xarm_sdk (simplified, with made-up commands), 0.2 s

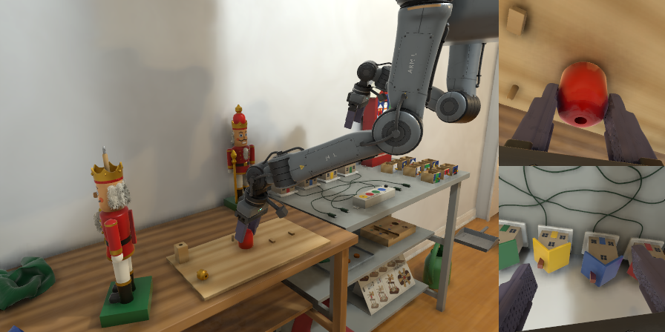R 398 -299 308, 27 -8 -96, -4 99 -9, 94. L 468 322 52, 34 0 -94, 1 100 0, 46. Base. Camera -140 1022 520, 62 -74 -27, -78 -63 -5
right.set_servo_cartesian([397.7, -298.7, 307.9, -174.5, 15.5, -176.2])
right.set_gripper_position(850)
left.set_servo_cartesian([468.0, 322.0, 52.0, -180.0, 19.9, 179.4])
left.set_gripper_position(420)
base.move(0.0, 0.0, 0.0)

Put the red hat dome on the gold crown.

right.set_servo_cartesian([397.7, -299.0, 307.9, -174.5, 15.5, -176.2])
left.set_servo_cartesian([468.0, 323.0, 74.0, -180.0, 19.9, 179.9])
left.set_gripper_position(332)
base.move(0.3, 0.0, 0.0)
